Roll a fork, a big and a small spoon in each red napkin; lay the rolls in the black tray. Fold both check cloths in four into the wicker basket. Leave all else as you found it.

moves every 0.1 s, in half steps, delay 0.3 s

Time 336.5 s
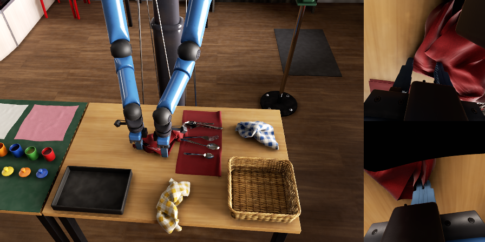C545 R446787492501600499490499400003e429700564 L477787485499600500510500599036e506697552

L502508508500500500490
L502508508500500500490
L502508508502500500495
L502508508502500500493
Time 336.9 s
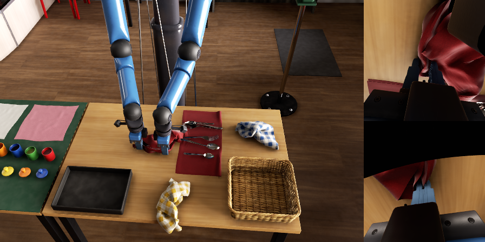C545 R446787492501600499490499400003e429700564 L477787486499600500510500599017e507698553

L502508508501500498495
hold
hold
hold
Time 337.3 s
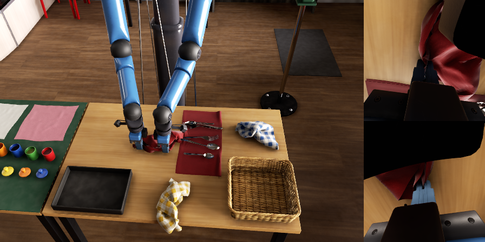C545 R446787492501600499490499400003e429700564 L477787486499600500510500599006e507698554

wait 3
R494492501 L501492504
R490474500 L499476504
R485452495498500500500 L494452499498500500500
R482438494496500501500 L491436496494500501500
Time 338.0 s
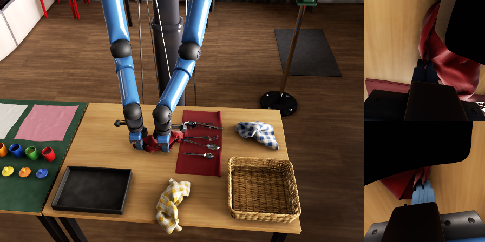C545 R446787492501600499491500400003e429700564 L477787487500600500510500599004e507698554

R484432492492500502500 L490430494490500500500
R485430489486500501500 L491430490486500501490
R484432485480500503500 L493432487480500503500
R483432481478500501500 L492432483478500501500
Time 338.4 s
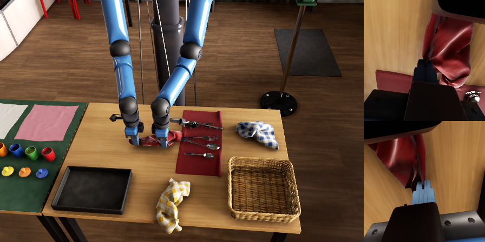C545 R442774490500600496491496401003e427703570 L475774486499600496510504599004e509702560

R485432481478500501500 L493430481476498502500
R489432480476500504500 L498430482476498502500
R491430480476502504500 L500430482475500500500
R495430481476502502500 L503432479475500500500
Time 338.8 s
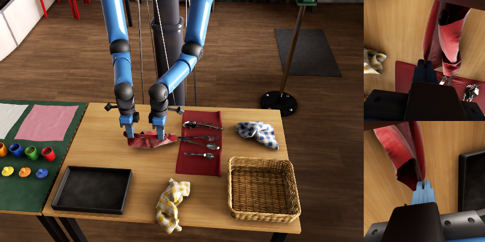C545 R439759487499598480491480402003e425706577 L473758483497598479510521597004e511705566

R499432478474500502500 L508432475476500502500
R500432475474500504500 L510432475476500502500
R502430475476500504500 L512432474475498500500
R504430474476502504500 L514430474475498500500
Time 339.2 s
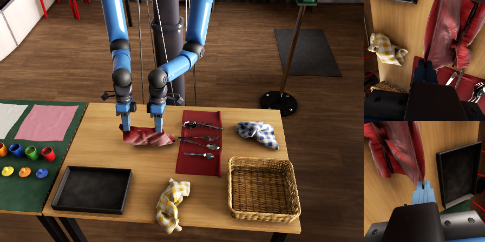C545 R438743482497592462491462408003e424707581 L473743478495592462509539592004e512706570

R504430474474502504500 L514430474475500500500
R502430475474500504500 L514430474475498500500
R500428475476500502500 L512430474475498500500
R501428477476502502500 L512430474475498500500
